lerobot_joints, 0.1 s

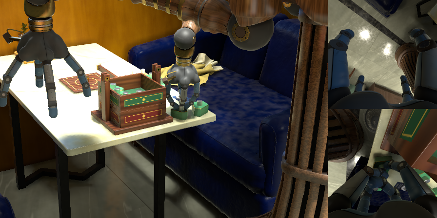R joints 36 98 -122 129 72 -65 152, 488 -137 56, 5 -7 -100, 58 -81 9, 0, tips 0 11 161, 19 0 178, 0 -24 113, -18 0 178. L joints -6 100 81 106 -102 -96 39, 489 644 358, 0 0 -100, 77 -64 0, 195, tips 0 110 179, 110 0 179, 0 -110 179, -110 0 179. Torso joints 236. Base. Camera -433 1657 895, 45 -80 -39, -87 -49 2
{"right_j1.pos": 35.6, "right_j2.pos": 98.0, "right_j3.pos": -122.2, "right_j4.pos": 129.5, "right_j5.pos": 71.5, "right_j6.pos": -64.8, "right_j7.pos": 151.8, "right_grip.pos": 0, "right_thumb_x.pos": 0.0, "right_thumb_y.pos": 10.7, "right_thumb_z.pos": 161.2, "right_index_x.pos": 18.7, "right_index_y.pos": -0.2, "right_index_z.pos": 178.4, "right_middle_x.pos": 0.1, "right_middle_y.pos": -24.4, "right_middle_z.pos": 112.7, "right_ring_x.pos": -18.0, "right_ring_y.pos": 0.2, "right_ring_z.pos": 178.3, "left_j1.pos": -6.5, "left_j2.pos": 99.5, "left_j3.pos": 81.2, "left_j4.pos": 106.1, "left_j5.pos": -101.5, "left_j6.pos": -95.5, "left_j7.pos": 39.1, "left_grip.pos": 100, "left_thumb_x.pos": 0.0, "left_thumb_y.pos": 109.7, "left_thumb_z.pos": 178.9, "left_index_x.pos": 109.8, "left_index_y.pos": 0.0, "left_index_z.pos": 178.8, "left_middle_x.pos": 0.0, "left_middle_y.pos": -109.8, "left_middle_z.pos": 178.8, "left_ring_x.pos": -109.8, "left_ring_y.pos": 0.0, "left_ring_z.pos": 178.8, "t1.pos": 235.7, "forward.pos": 0.0, "left.pos": 0.0, "turn_left.pos": 0.0}

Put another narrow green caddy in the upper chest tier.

{"right_j1.pos": 35.7, "right_j2.pos": 98.2, "right_j3.pos": -121.9, "right_j4.pos": 129.8, "right_j5.pos": 71.8, "right_j6.pos": -64.9, "right_j7.pos": 151.7, "right_grip.pos": 0, "right_thumb_x.pos": 0.0, "right_thumb_y.pos": 13.1, "right_thumb_z.pos": 159.6, "right_index_x.pos": 5.0, "right_index_y.pos": -0.1, "right_index_z.pos": 171.4, "right_middle_x.pos": 0.1, "right_middle_y.pos": -25.8, "right_middle_z.pos": 113.1, "right_ring_x.pos": -5.1, "right_ring_y.pos": 0.2, "right_ring_z.pos": 171.4, "left_j1.pos": -6.5, "left_j2.pos": 99.5, "left_j3.pos": 81.2, "left_j4.pos": 106.1, "left_j5.pos": -101.5, "left_j6.pos": -95.5, "left_j7.pos": 39.1, "left_grip.pos": 100, "left_thumb_x.pos": 0.0, "left_thumb_y.pos": 109.7, "left_thumb_z.pos": 178.9, "left_index_x.pos": 109.8, "left_index_y.pos": 0.0, "left_index_z.pos": 178.8, "left_middle_x.pos": 0.0, "left_middle_y.pos": -109.8, "left_middle_z.pos": 178.8, "left_ring_x.pos": -109.8, "left_ring_y.pos": 0.0, "left_ring_z.pos": 178.8, "t1.pos": 235.8, "forward.pos": -0.1, "left.pos": 0.0, "turn_left.pos": 0.0}
